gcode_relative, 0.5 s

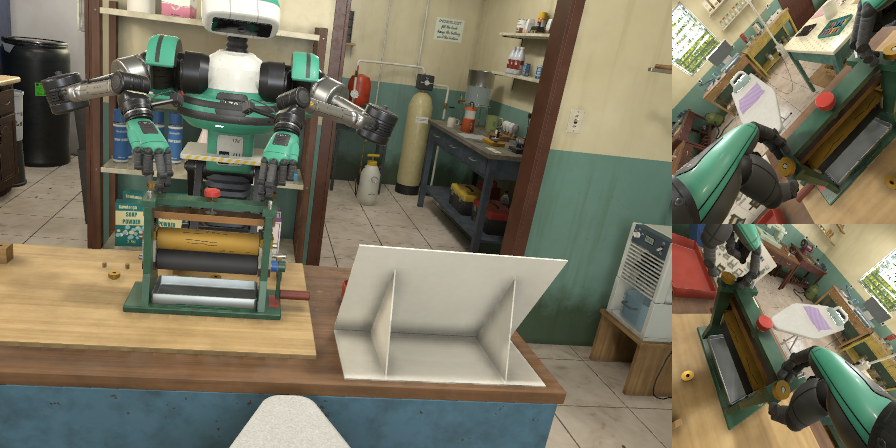R 544 -129 278, 0 -1 -100, 82 57 0, 37, tips 16 21 124, 23 74 125, 7 72 126, -9 40 61, -21 39 56. L 543 120 279, 0 1 -100, -97 23 0, 38, tips 14 -20 124, 24 -73 125, 6 -72 125, -10 -41 61, -21 -39 56. Base. Camera 1789 88 630, -94 14 -31, 11 99 12

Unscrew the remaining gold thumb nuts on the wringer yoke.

T1 G91 G1 X0.1 Y0.1 Z0.9 A0.7 B0.1 C-52.2 S21.3
T1 M100 (thumb) -0.8 7.8 0.1
T1 M100 (index) 0.3 -9.1 0.0
T1 M100 (middle) 0.0 -8.0 0.2
T1 M100 (ring) -0.9 0.1 4.4
T1 M100 (little) -0.2 0.1 3.2
T2 G91 G1 X0.6 Y0.1 Z0.7 A0.0 B-0.2 C-52.1 S25.0
T2 M100 (thumb) 0.7 -7.2 0.2
T2 M100 (index) 0.0 6.2 0.0
T2 M100 (middle) 0.0 5.8 0.1
T2 M100 (ring) 0.0 0.3 3.8
T2 M100 (little) -0.3 -0.1 3.2
